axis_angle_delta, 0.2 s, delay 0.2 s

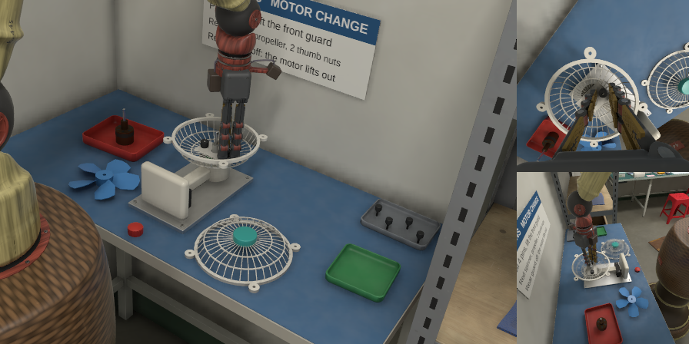R 585 92 897, -1 0 -100, -52 -85 1, 26. Base. Camera -216 -705 1565, 63 56 -54, 70 -71 9

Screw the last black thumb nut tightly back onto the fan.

position: -0.1 -0.1 -0.1; rotation: 0.31 -0.95 0.05 0.6; gripper: 0.0
base: 0.0 0.0 0.0
